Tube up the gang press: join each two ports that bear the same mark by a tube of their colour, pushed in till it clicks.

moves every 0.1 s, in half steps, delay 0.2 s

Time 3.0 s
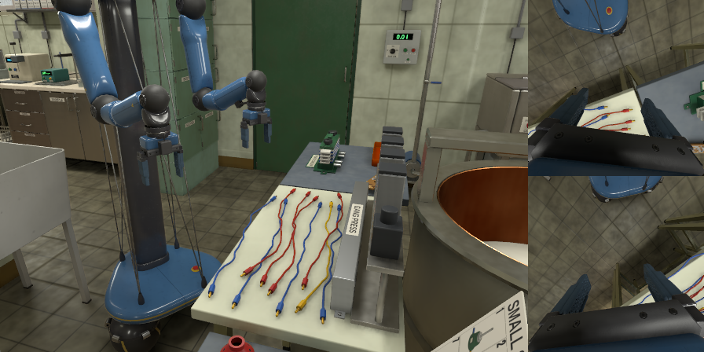C522 R423606502500600500577500563094e367566556 L488606589500600500577500563094e433573641

hold
R493500508499504498500 L493500501499496498500
R480502519497508497500 L482502499497492497500
R460504540493514495500 L464504501493484495500
R441506558491524495500 L449506500491476492500
R429508571489530493500 L440508502490472490500
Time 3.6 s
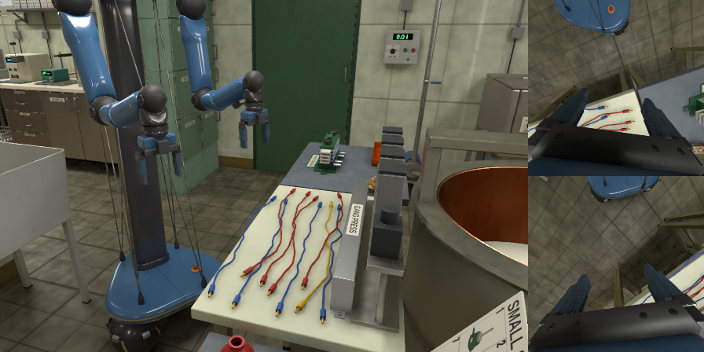C522 R420607504501600498580500560094e365568558 L486607589502600499574500567094e431573642

R424510575487530493500 L437508502491470489500
R424510575487530493500 L437508502491470489500
R427510572488530494500 L439510501491470489500
R441508561489524496500 L450510499492476491500
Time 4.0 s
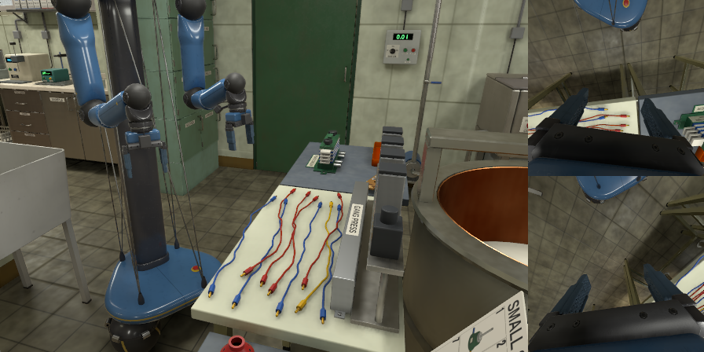C522 R405609520505599488591500541094e347573575 L473609589511599493558499581094e422574652

R459506541492516499500 L463506499495482494500
R478504520497510500500 L479504499497490497500
R493502508500504500500 L493502498499496498500
hold
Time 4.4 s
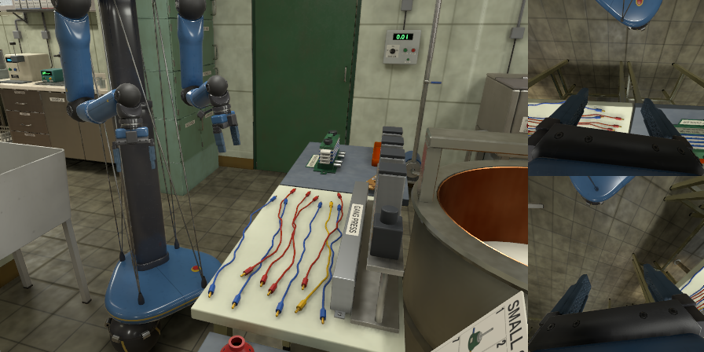C522 R393610531505598480597500526094e329573590 L463610589518598491544500590094e417572663

hold
hold
B501499501
B504498503
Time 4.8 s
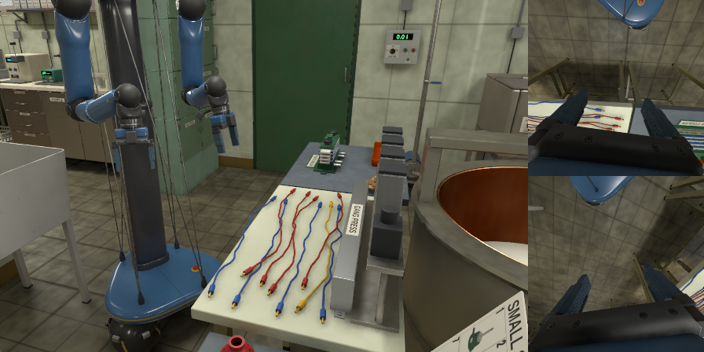C522 R393610532505598480597500525094e328572591 L463611589519598491543500590094e417572664

B508495506
B512493510
B517491513
B521489515
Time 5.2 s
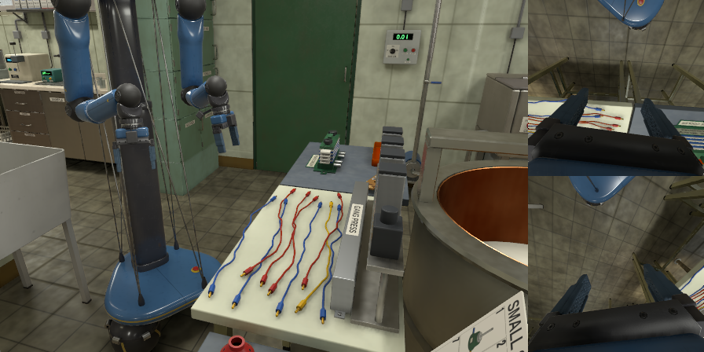C522 R394610530506598480596500526094e329572588 L463610588519598491542501591094e417572662

B524486518
B527485521
B530483524
B533482526
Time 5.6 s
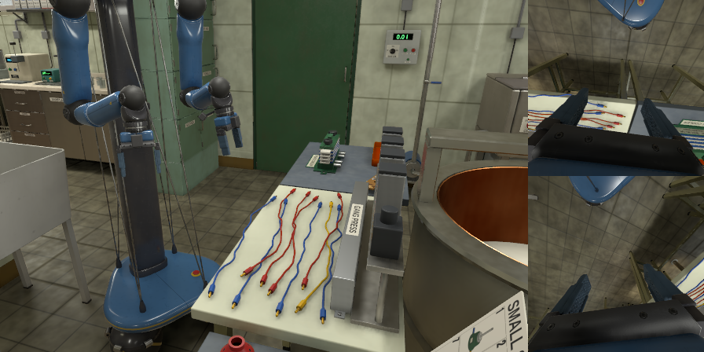C522 R402610520506598480595500531094e333572577 L468611582519598492537500593094e417572655

B535481528
L502500499 B538480529
B540478531
B542477532
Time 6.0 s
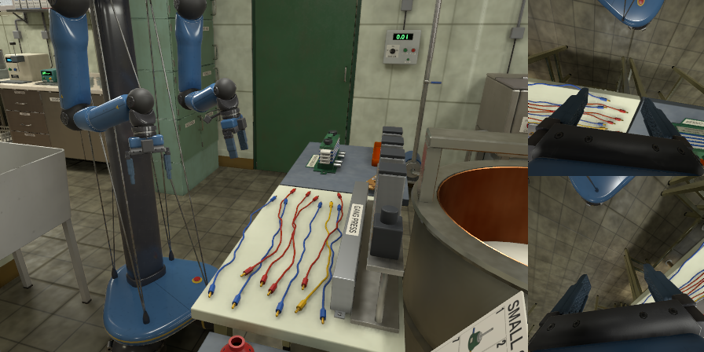C522 R414610507508598481592500539094e340572558 L474610573520598493530500596094e418572643

B543477533
B543477533
B544476534
B544476534
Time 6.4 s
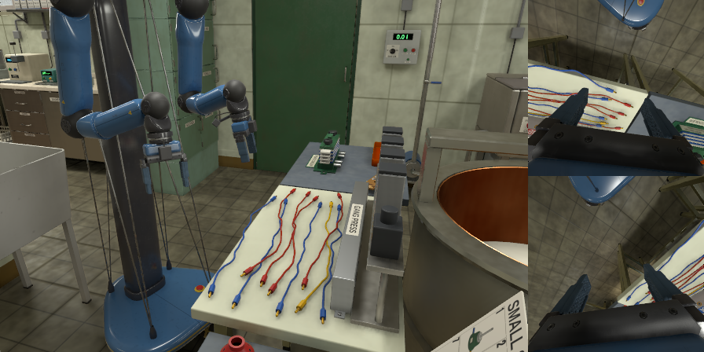C522 R430610491510598482588500548094e352572535 L484610563521598496520500598094e421572627

R500500500 B544476534
B543477533
B542478532
B540478531
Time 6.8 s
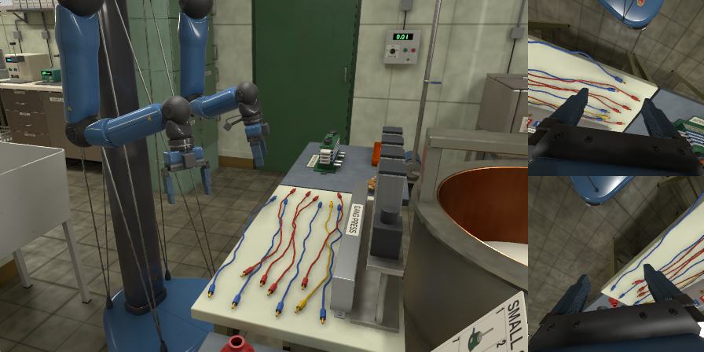C522 R449610476512598483582500557094e367572512 L495610554521598498510500600094e426572611

B538479530
B536480528
B534482526
B531483524
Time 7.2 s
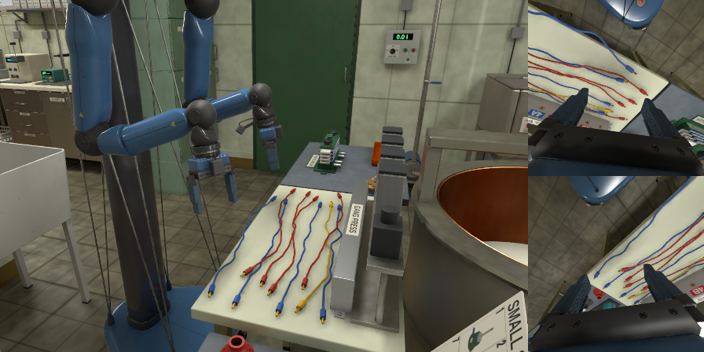C522 R468610465513598484577500564094e382572492 L506611547521598500500500600094e432572596

B528485522
B524486519
B521488516
B517490514
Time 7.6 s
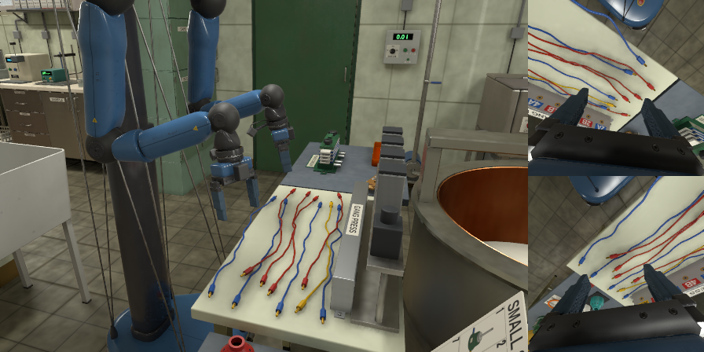C522 R483611457514598485572500570094e396572478 L515611542521598501493500600094e438572586

B513493511
B509495507
B505497504
hold
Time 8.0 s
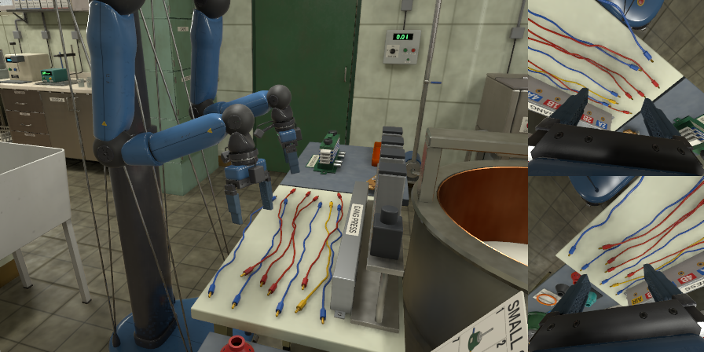C522 R491611454515598486569500572094e404572471 L520611539521598502489500599094e441572580

hold
hold
hold
hold
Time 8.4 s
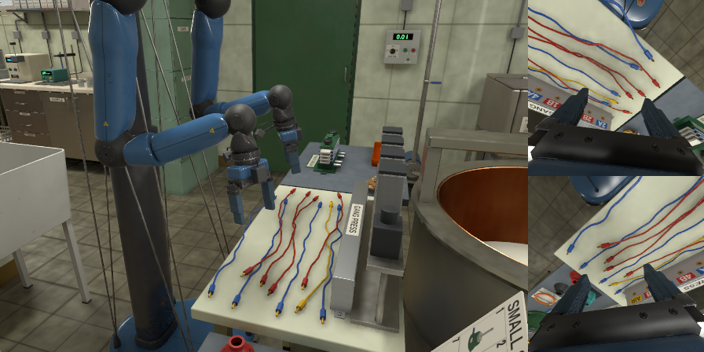C522 R491610454515598486569500573094e405572469 L520610540521598502489500599094e442572579

hold
R507506495500506500460 L511506505500492498460
R513512492498514498460 L522512511500484498460
R523518489496524497460 L535520520500474496460
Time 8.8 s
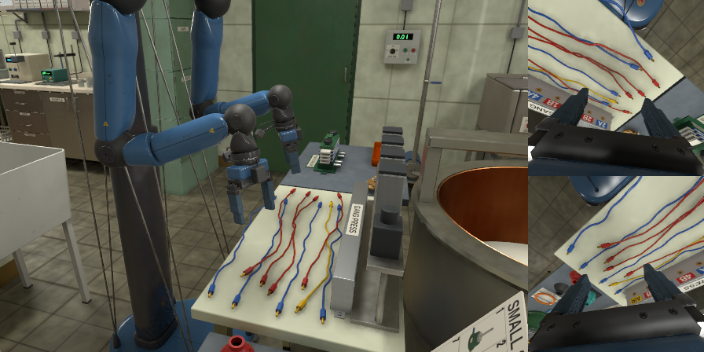C522 R491611453515598486569500572094e405572469 L520611540521598502488500599094e442572579

R529524486496530497500 L545526525500466496460
R532528484498534496500 L549528524501464494460
R534530482496534497460 L549528524501464494469
R532530482496534499460 L549526524501462494500
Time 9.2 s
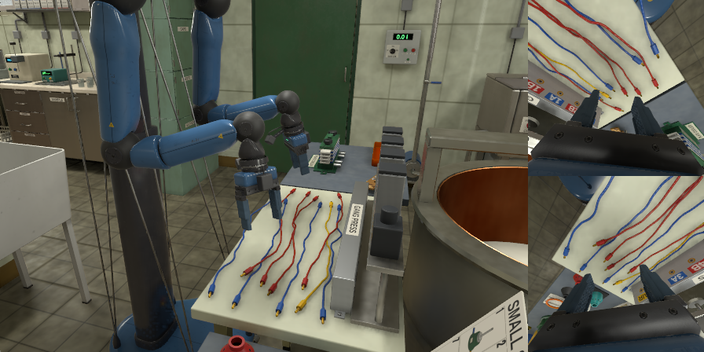C522 R496615451514597480582500558074e409573469 L528616544523597507467501594054e444573576

R532528484496534497500 L547526524501462494500
R532528484494534497500 L546528527501464494500
R530528484494534499500 L547528524501464494500
R531528486496534499500 L547526524503464496500
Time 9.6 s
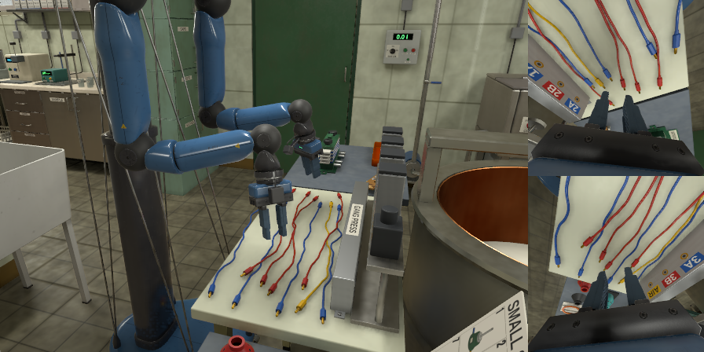C522 R504622447509596474594500534027e418574468 L539622549524596514442502581027e451574572

R533528486496534499500 L547528522503464496500
R532528484494534499500 L547528524503462496500
R532528484494534499500 L545526523503462496500
R531528486494534501500 L545526523503464496500
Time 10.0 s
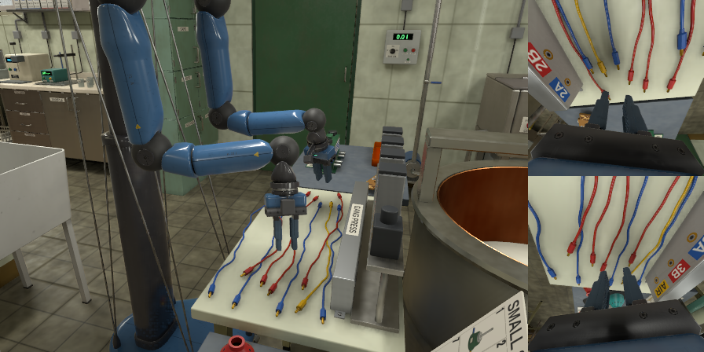C522 R511628443502595468600500508027e428574467 L550628555522595523422503562027e460574568

R531526486496534500500 L545528523503464496500
R529526488496530500500 L543526521505466495500
R527522489496526500500 L539522519504470498500
R517514492496518500500 L526514513502478498500
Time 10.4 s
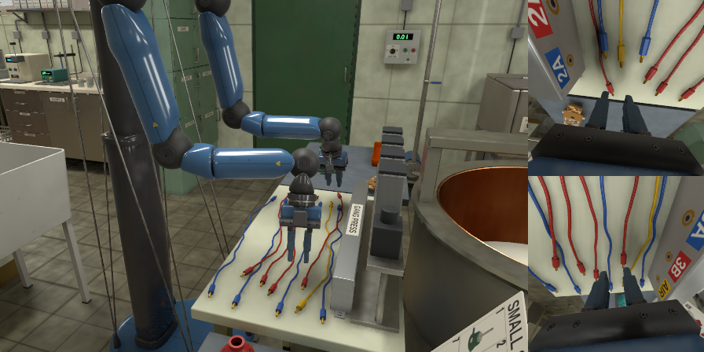C522 R518635440493594465598500482027e441572466 L560635560517593531408505538027e472572565

R510508497498510500500 L513508506502488498500
L504502501
hold
L498498500500500500500
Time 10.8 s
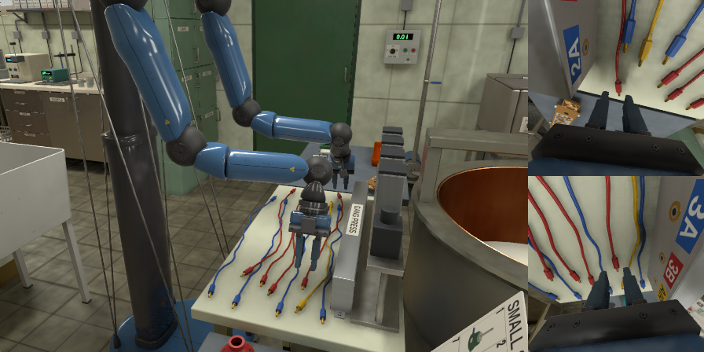C522 R521638439488593464596501471027e449569466 L565638562514593535403505524027e481570563

hold
R500502500500500500495 L500502500
R500516498 L500516502500500504500
R498530496 L499530504501502508500
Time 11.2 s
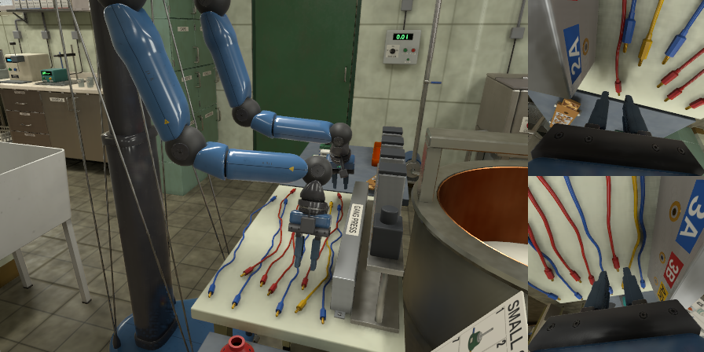C522 R521638439489593464596500471027e449569466 L565638562514593535403505524027e481570563

R498536496 L499538504501502508500
R498536498 L500538502
R500528500 L500530500
R500518500 L500518500500500500500
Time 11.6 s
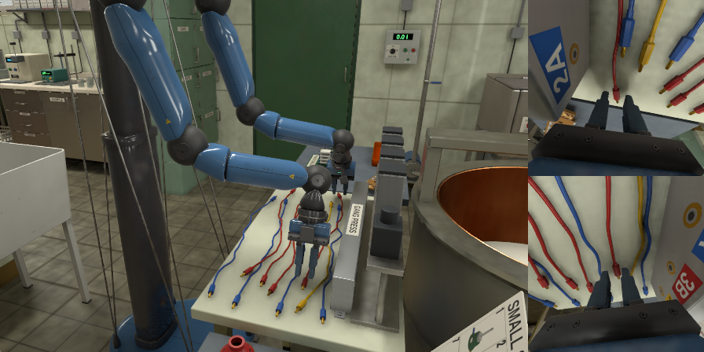C522 R521644438488593464596501471022e450569466 L565644563510593536403500525027e484569562

R500508502
hold
L500502500
hold
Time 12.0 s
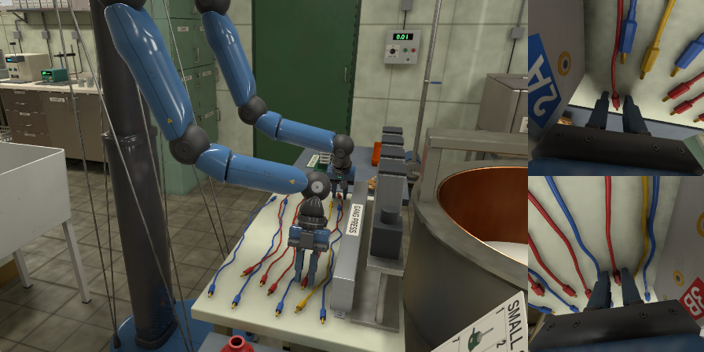C522 R521648438489593464596500471022e452569465 L565648563510593536403500525027e486568562

R500504500502500500478 L500502500500500500473
hold
hold
hold
hold
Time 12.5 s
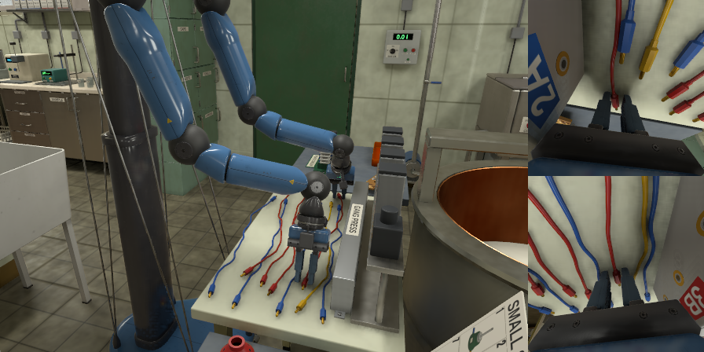C522 R521648438489593464596500471022e452569465 L565648563510593536403500525015e486568562

hold
R498502500500498500500 L500500500
R498498500500494500500 L498488500500504500500
R500490500500488500500 L496468499500512500500
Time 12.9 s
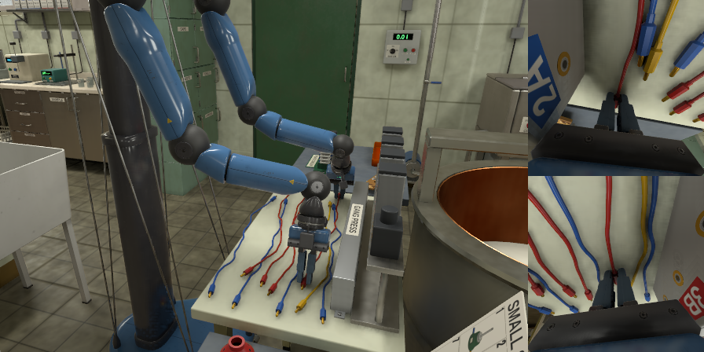C522 R521648438489593465596500471011e452569465 L565648563510593536403500525011e486568562

R500478502498478500500 L491438493500520500500
R498472502498470500500 L485418490500526500500
R500468502500468500500 L480412482500532500500
R500468502500468500500 L476414471502536502500
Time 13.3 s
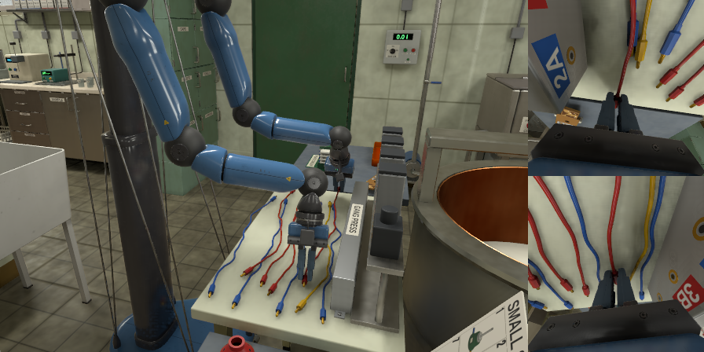C522 R521645439494593463599500483011e448570466 L564638562514593535407501536011e481570563

R502470502500468500500 L473424459502536502500
R502472502500468500500 L470434449500536500500
R500474504500468500500 L464446440500536500500
R499474506500468500500 L459456432500536502500
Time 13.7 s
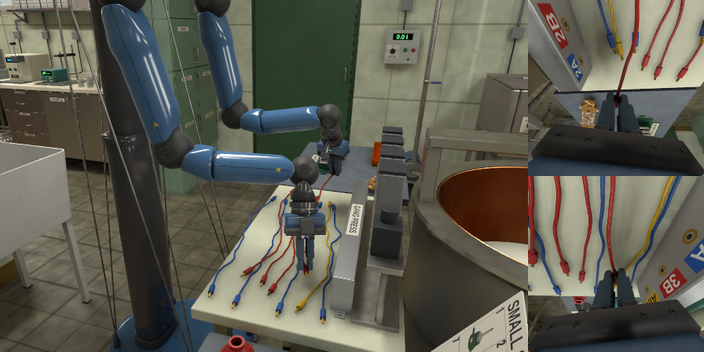C522 R521638439503593463600500508011e441572466 L558620555522593530419500559011e471572565

R497474506500468500500 L456466423500536502500
R497476506500468500500 L456472417500536500500
R495480509500468500500 L455476413498536500500
R495484511500468500500 L453478411498536500500
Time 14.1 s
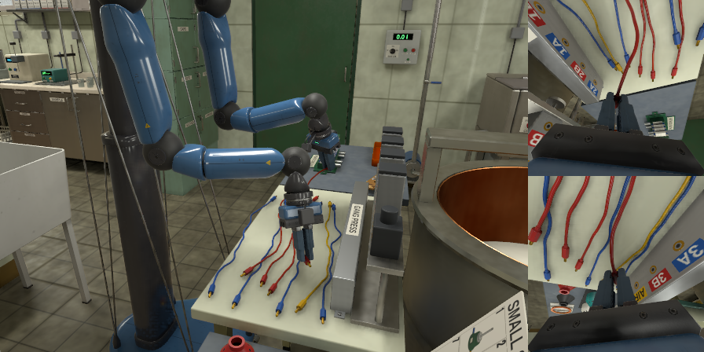C522 R521632440512593465595500532011e435573467 L549611539530593524438500579011e465573565

R496492513500468500500 L455478411500536500500
R496498513500468500500 L457480413500536500500
R501504508500466500500 L463480412498536502500
R507508505500466500500 L473484409498536502500
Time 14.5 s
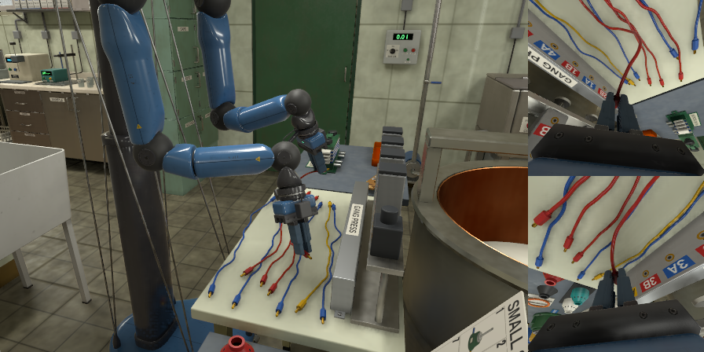C522 R520629443521593469584500555011e429573467 L539606520535592515462500593011e462573564

R512512503500468500500 L491488406500536500500
R514514500500468500500 L511492406500536500500
R516514500500468500500 L532498413498534500500
R518516500500468500500 L551502421498534500500
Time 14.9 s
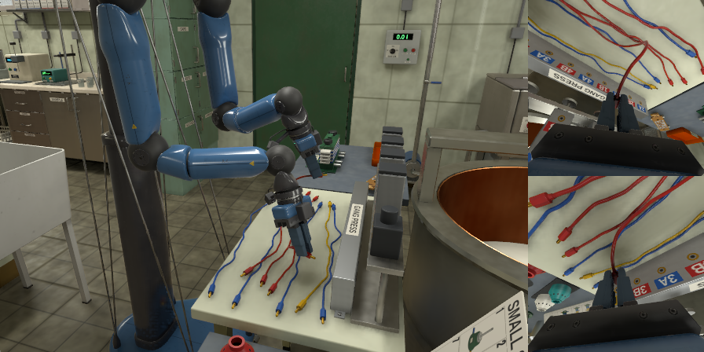C522 R522631444528593475567500574011e426574467 L534603500538592505489499599011e465573559

R520516498500468500500 L563506438500532500500
R520516498500468500500 L571508453500530500500
R518518500500470500500 L573508467498528500500
R518516500500472500500 L566508476498524500500
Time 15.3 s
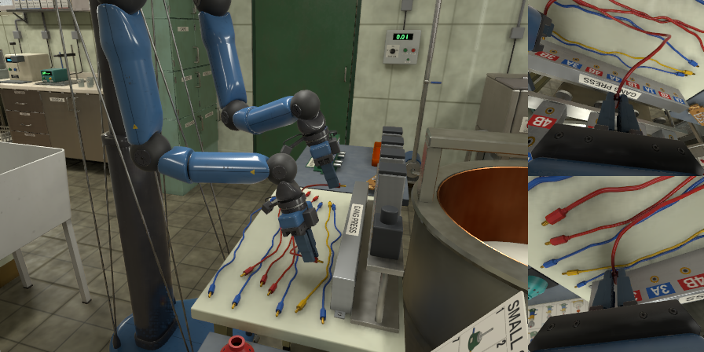C522 R526635443533593482547500588011e428574467 L546604484537593495514499599011e474569548

R514510498500480500500 L547506486498516500500
R506504499502490500500 L528502495500508498500
R500502500 L512500499
hold
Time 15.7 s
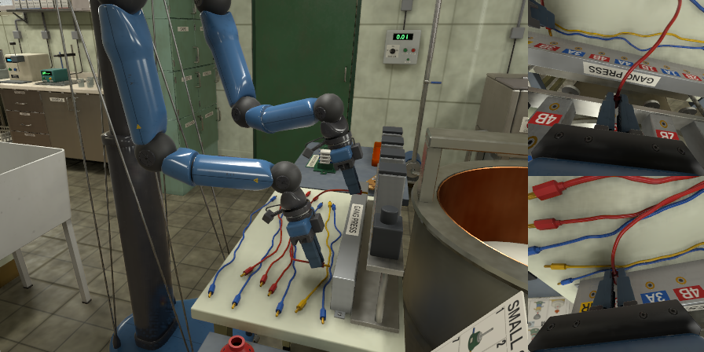C522 R530638443535593489531500595011e431573466 L558606479535593489529500596011e482565542

hold
hold
hold
R510498499 L508500497
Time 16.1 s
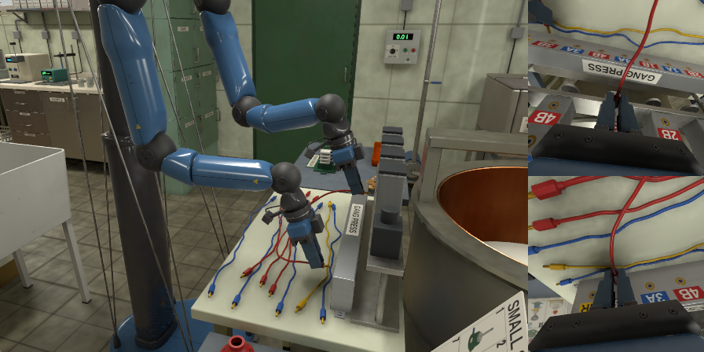C522 R529638443536593489530499595011e431573466 L559606479536593489530500595011e483565542

R518498498 L517500494
R522498495 L521500493
R521500493498500498500 L521500493
R521500493 L519500494498500498500
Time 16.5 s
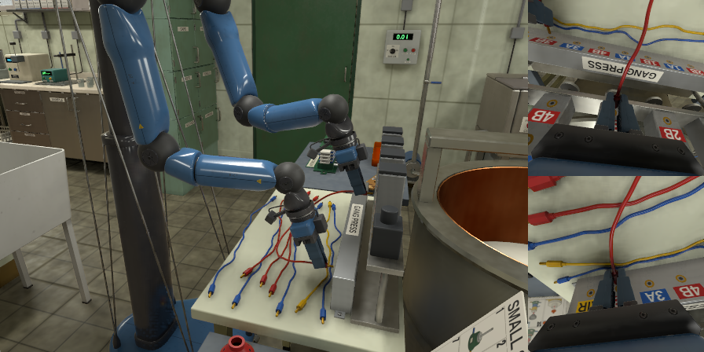C522 R532638443536593489530499595011e433573465 L561606478536593489530500596011e484564541

R520500496500500498500 L523500493498500496500
R525500493500500496500 L531502490
R531500490 L531502490500500496500
R531500490500498496500 L531502490
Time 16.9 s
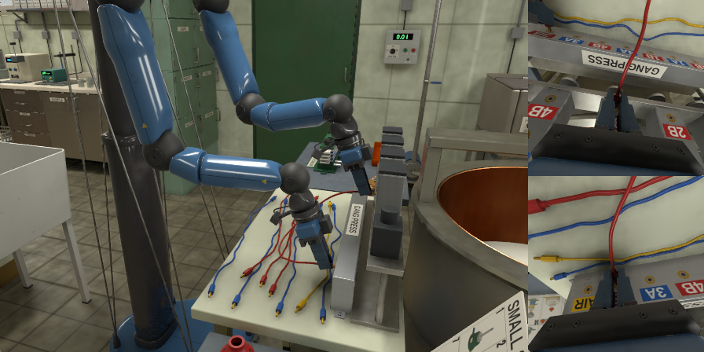C522 R535638442536592489530500595011e437572465 L564606477536592489530500595011e487563539

R535500490 L537502489497500494500
R535502490497500494500
hold
hold
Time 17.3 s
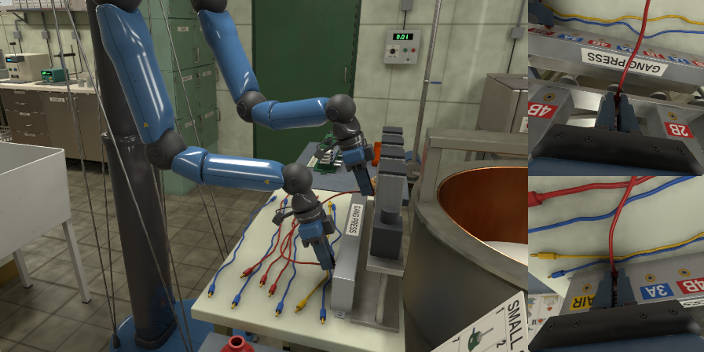C522 R536638441536593489530500596011e439572464 L565606477536593489530500595011e489561538

L533504490
hold
hold
R514500496 L514502496
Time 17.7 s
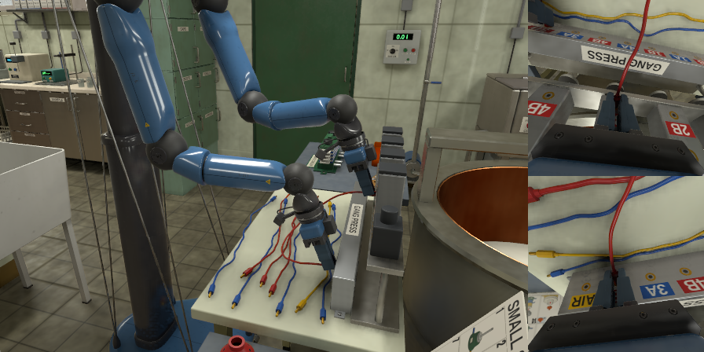C522 R537638441536592488530500595011e440572464 L566606477536592489530500595011e489561538

R502500500499500494516 L500500500497500494516
R498500500500500496500 L496500502
hold
hold
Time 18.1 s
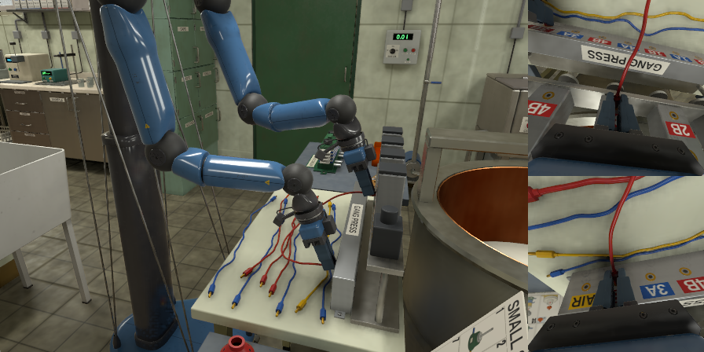C522 R537638441537592488530500595012e438572464 L566606477537592488530500595011e488562539

hold
hold
R498498500 L498498500
R490486501500504500500 L492486503500498500500
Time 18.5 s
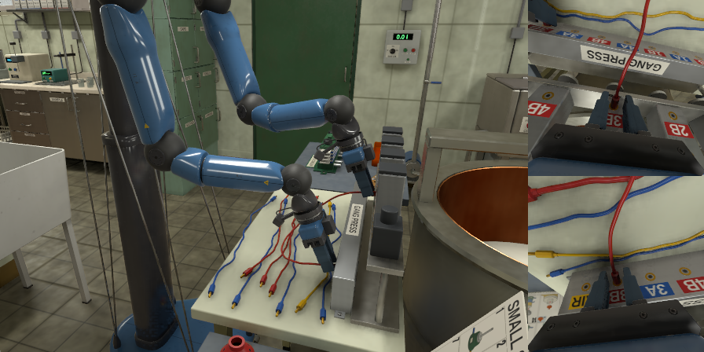C522 R537638441538592488530500595027e437572465 L566606477539591488530500595027e487563540

R480474504500510500500 L481474508500492500500
R468464506500520500500 L464470522500484500500
R458456503500528500500 L450474536500476500500
R456460499500534500500 L444484549500468500500
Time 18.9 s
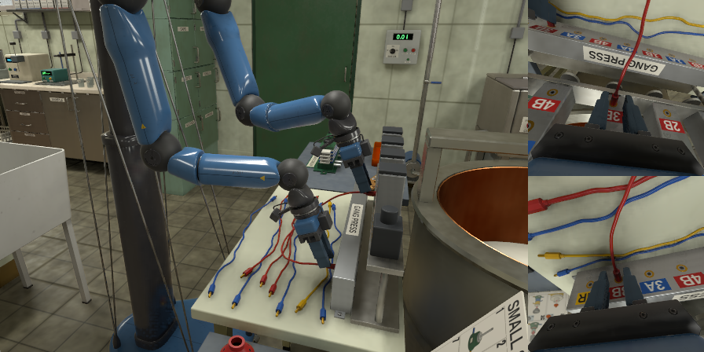C522 R534634442538592486535500594027e434573465 L563602478539591489526500597027e485563540

R457466495500536502500 L445494557500464502500
R459470493500536502500 L449502559500462502500
R461474491500536500500 L453506560502462502500
R464478486500538500500 L459512563502462502500
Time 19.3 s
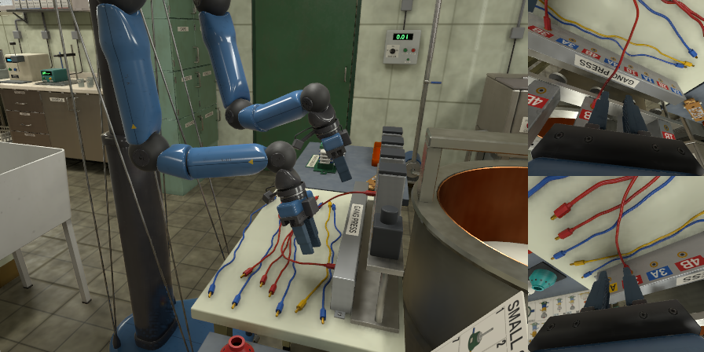C522 R524626441532592477558500582027e427574467 L551599489540592499502501600027e477568546

R464482482500538502500 L466516565500462502500
R467486476500536502500 L476520565500464500500
R468492470500536500500 L484526566500464500500
R472496465500536500500 L492532569500462502500
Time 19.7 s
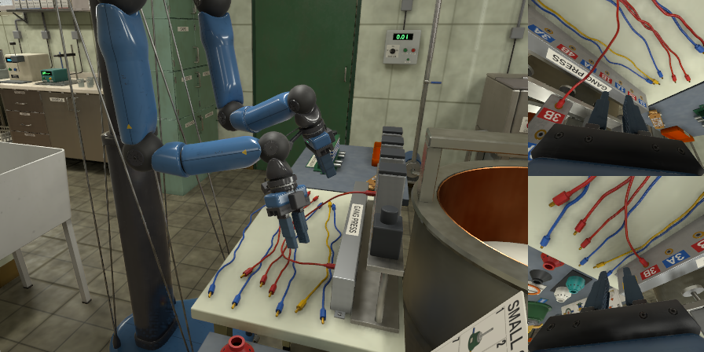C522 R516621438524592469578500562027e423574468 L542602503538592510473500596027e470571554

R473500461502538502500 L499536571500462502500
R477506457502538502500 L503538570500462500500
R479510456500536500500 L505538572500462500500
R483514460500536500500 L505538572500464500500
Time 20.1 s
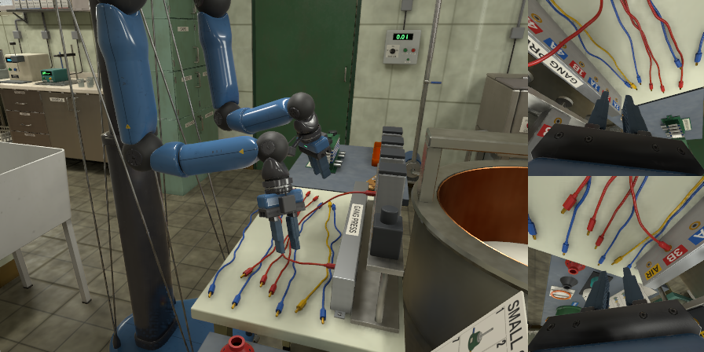C522 R510621430515592465593500538027e423574468 L541609519533592520447500585027e466573560

R484518466500536500500 L503538570500464502500
R488524471500536500500 L504540564500462502500
R493530477500538500500 L505546556500462500500
R496534482500538502500 L505552544500464500500
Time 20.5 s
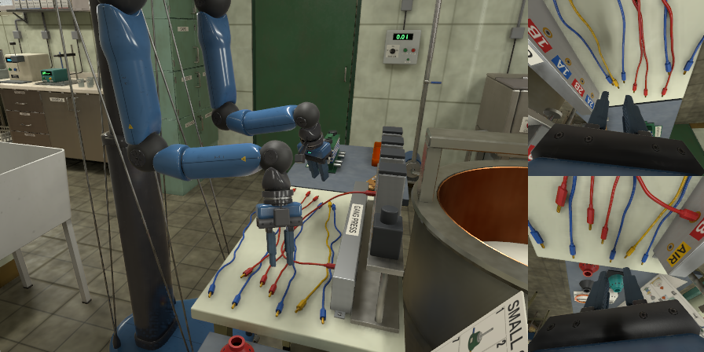C522 R506625422504593462599500511027e426574466 L542618534525593528425500566027e463573564

R498538486500536502500 L506556532500464500500
R501540492500534500500 L506560519500466500500
R501538496500530498500 L507558509500468500500
R502526498500522500500 L504542501500478500500
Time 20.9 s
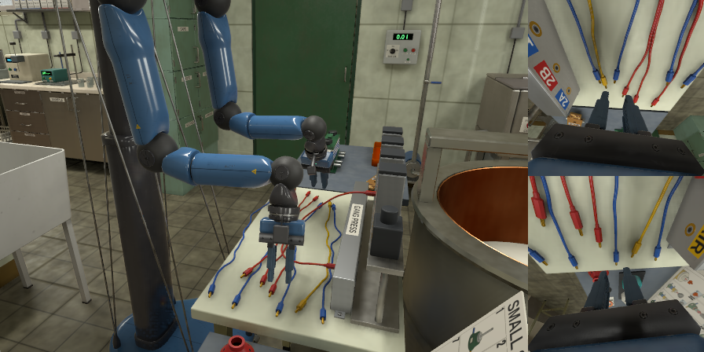C522 R505633418493593463598501482027e432573464 L543630543516593534410500543027e465573565

R500514500500512500500 L502522500500488500500
L500508500
hold
R500498500
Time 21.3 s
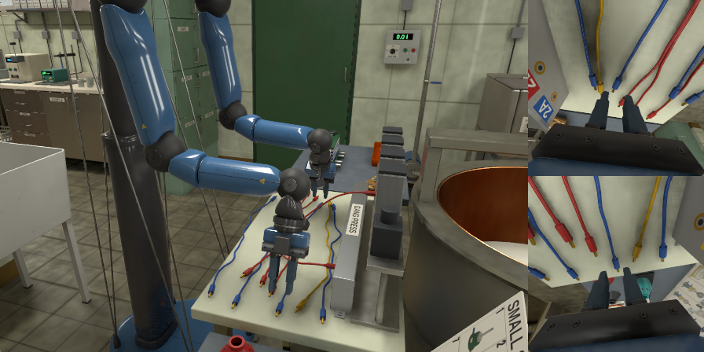C522 R505638417488593464595500469027e437572463 L544638544511593536404500529027e469572562

hold
R502502500500500500495 L500502500500502500495
R500510498500498500500 L500506498500506500500
R500518498500496500500 L500512496500512500500
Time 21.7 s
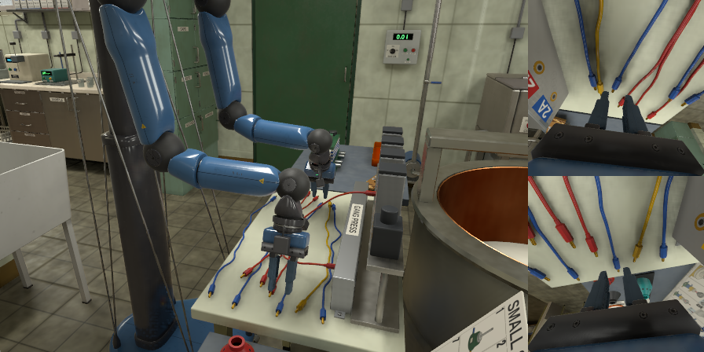C522 R505638417488593464595500469027e437572463 L544638544511593536404500529027e469572562

R498526498500496500500 L497520494500522500500
R500532498500496500500 L497526492500526500500
R500532498 L497530494500518500500
R500526500 L500532498500510498500
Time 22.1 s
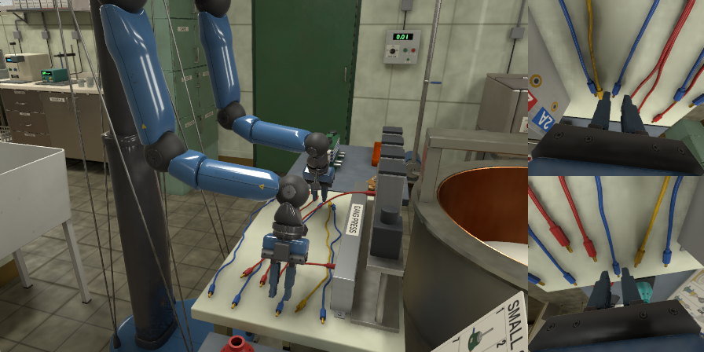C522 R505643417489593464596500471022e437572463 L544641543515593535409499541022e468573563

R500518500 L500526500
R500510500 L500516500
hold
L500502500
